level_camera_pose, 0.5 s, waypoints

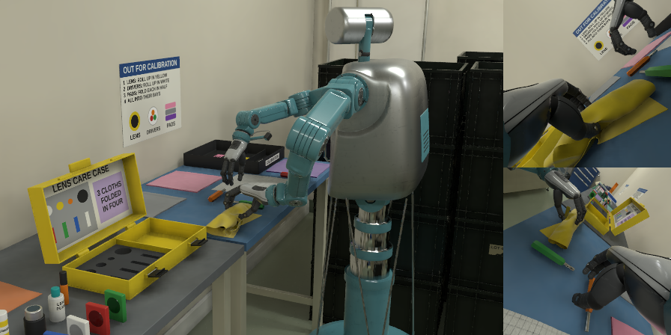R -54 569 1957, 0 100 0, -55 0 -84, 44, tips 15 18 124, 21 76 125, 4 76 125. L -45 602 1721, -56 79 25, 72 61 -32, 34, tips 15 -23 124, 21 -72 125, 4 -72 125. Base. Camera 1462, 0 26 97, 100 -1 0
R486642739500600500445500416044t500500500i500500500m500500500 L489650680444579525572561468034t500500500i500500500m500500500 B500500500

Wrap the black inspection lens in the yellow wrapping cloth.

R486642739500600500445500417044m500499500 L490649680447581524574558467054t500511500i500491500m501491500 B500501500
